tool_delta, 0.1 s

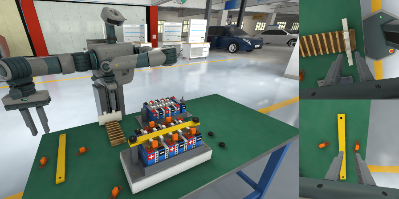R -451 361 486, 0 100 0, -95 0 -31, 32. L -234 422 810, 0 100 0, -43 0 90, 32. Base. Camera 538, -1 42 91, 100 2 0

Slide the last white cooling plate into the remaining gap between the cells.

R500500500 L501500522500500501500 B500500500
